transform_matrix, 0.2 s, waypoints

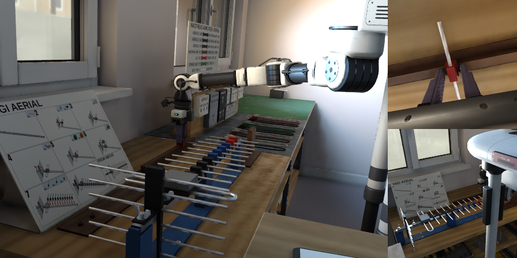R 810 -303 51, 0 0 -100, 1 -100 0, 29. Base. Camera 282 1065 410, 32 -92 -21, -94 -34 6
matrix: 1.000 0.006 -0.002 0.810 0.006 -1.000 -0.003 -0.303 -0.002 0.003 -1.000 0.051; gripper: 0.029
base: 0.000 0.000 0.000

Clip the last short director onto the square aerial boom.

matrix: 1.000 0.006 -0.002 0.810 0.006 -1.000 -0.003 -0.303 -0.002 0.003 -1.000 0.052; gripper: 0.000
